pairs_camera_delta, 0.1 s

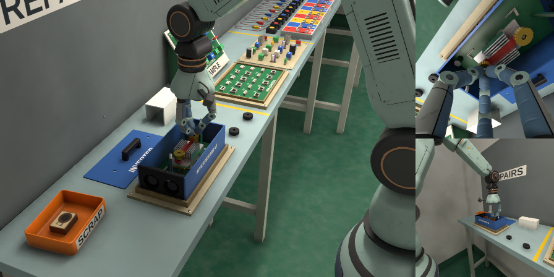R -33 -23 996, 0 84 54, -99 -7 10, 4, tips 0 -10 147, 9 5 146, -8 5 146. Base. Camera 613, 0 -84 -54

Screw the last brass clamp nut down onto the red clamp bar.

position x=+0 y=+0 z=+0 rotation rx=+0.1 ry=-24.7 rz=-16.1 thumb thumb_x=+0 thumb_y=+0 thumb_z=+0 index index_x=+0 index_y=+0 index_z=+0 middle middle_x=-1 middle_y=+0 middle_z=+0 | base forward=+0 left=+0 turn_left=+0.0
